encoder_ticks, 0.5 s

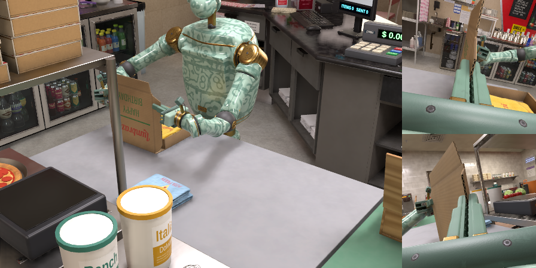R joints 52 46 -58 89 10 47 29, 586 -141 1057, 43 79 43, 87 -49 2, 2. L joints 48 4 18 76 138 -125 -20, 573 159 1070, 9 -99 13, -100 -9 0, 2. Torso joints 291. Base. Camera 1730 1556 1810, -64 -64 -43, -70 71 -1
2644,2574,1385,3060,2162,2580,2377,2,2600,2098,2250,2916,3622,631,1825,2,291,0,0,2048

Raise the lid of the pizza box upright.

2696,2558,1329,2949,1992,2834,2349,1,2551,2086,2256,2996,3653,609,1768,1,291,0,0,2048
